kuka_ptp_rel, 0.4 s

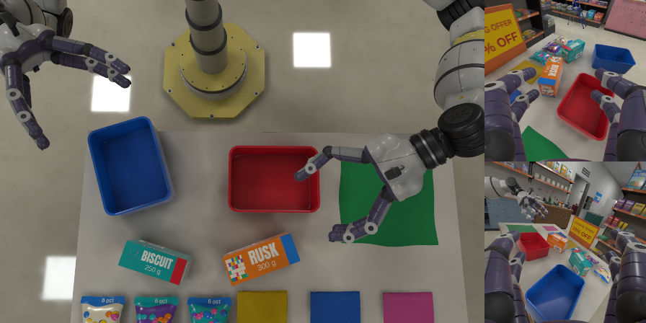R joints 20 16 -3 139 -115 71 -119, 611 -101 375, 53 84 -7, 82 -49 30, 202, tips 29 -117 235, 29 116 235, -29 116 235, -29 -116 235. L joints 20 65 -2 106 -73 63 -124, 731 482 269, 53 -71 -47, -79 -62 5, 134, tips 29 80 235, 29 -80 235, -29 -80 235, -29 80 235. Torso joints 571. Camera 820 303 1129, -18 -3 -98, -17 99 0

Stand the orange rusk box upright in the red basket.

R: PTP_REL {A1 0.12, A2 0.02, A3 0.05, A4 -0.06, A5 0.06, A6 0.05, A7 0.07}
L: PTP_REL {A1 13.96, A2 -10.46, A3 -7.55, A4 -6.23, A5 -11.22, A6 11.61, A7 1.46}
L: GRIP(135.2)
SET_torso({t1 -1.1})
